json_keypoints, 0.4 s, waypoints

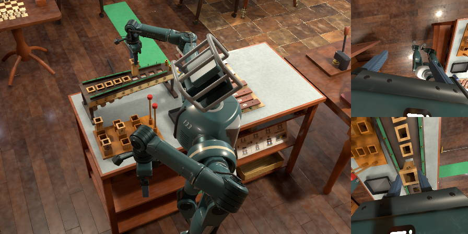R 326 -655 289, 0 1 -100, 37 -93 -1, 41. L 292 297 511, 0 0 -100, 0 -100 0, 110. Base. Camera 283 1056 1577, -8 -70 -71, -100 9 2
{"right": {"points": [325.7, -656.1, 409.3, 314.7, -626.5, 289.5, 337.1, -683.3, 289.0]}, "left": {"points": [292.0, 296.7, 631.2, 291.9, 231.7, 511.2, 292.1, 361.7, 511.2]}, "base": [0.0, 0.0, 0.000]}

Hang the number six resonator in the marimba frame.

{"right": {"points": [326.6, -656.9, 352.5, 317.2, -631.3, 232.8, 336.3, -678.6, 232.1]}, "left": {"points": [292.0, 296.6, 631.2, 292.0, 231.6, 511.2, 292.2, 361.6, 511.2]}, "base": [0.2, 0.1, 0.000]}
